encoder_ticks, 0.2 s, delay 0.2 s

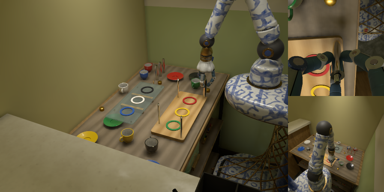R joints 5 20 9 141 -11 21 -133, 348 9 118, -1 -2 -100, -83 56 0, 14, tips 0 -13 146, 15 9 147, -13 6 145. Torso joints 576. Base. Camera 36 1235 839, 42 -74 -53, -89 -46 -7
2110,2270,2147,3650,1921,2284,537,14,0,-13,146,15,9,147,-13,6,145,576,0,0,2048

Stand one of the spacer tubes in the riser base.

2110,2268,2146,3651,1920,2284,537,26,0,-23,146,20,12,147,-19,11,145,576,0,0,2048
